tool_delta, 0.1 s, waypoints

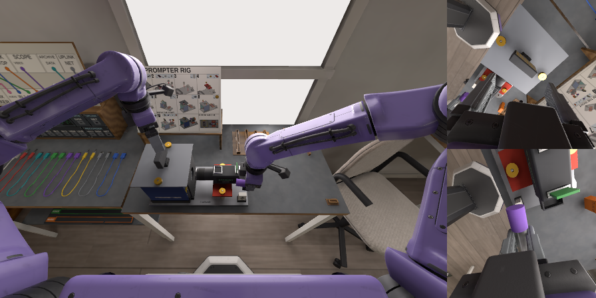R 100 552 273, 1 100 1, 15 -1 99, 21. L -221 386 353, 0 100 0, -51 0 86, 91. Base. Head 0 52. Camera 1530, 0 78 62, 100 0 0

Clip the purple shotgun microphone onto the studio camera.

R578528457501500495490 L500500500500501501500 B500500500 E503500
